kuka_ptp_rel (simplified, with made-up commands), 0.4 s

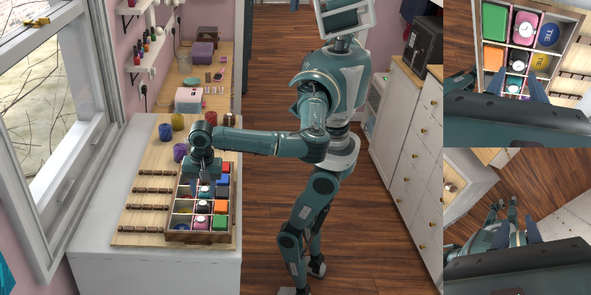R joints 169 45 -121 95 -35 116 -132, 289 -250 426, 1 0 -100, -1 -100 0, 30. L joints 84 111 -78 87 -88 95 -91, 229 660 99, 1 -1 -100, 93 38 0, 43. Torso joints 487. Base. Camera -217 1388 843, 39 -73 -56, -89 -47 0

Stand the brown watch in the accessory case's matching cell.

R: PTP_REL {A1 -0.01, A2 0.17, A3 -0.05, A4 0.45, A5 -0.04, A6 -0.27, A7 0.15}
L: PTP_REL {A1 3.42, A2 -0.90, A3 0.14, A4 15.90, A5 1.04, A6 2.63, A7 3.25}
L: GRIP(56.2)
SET_torso({t1 2.0})
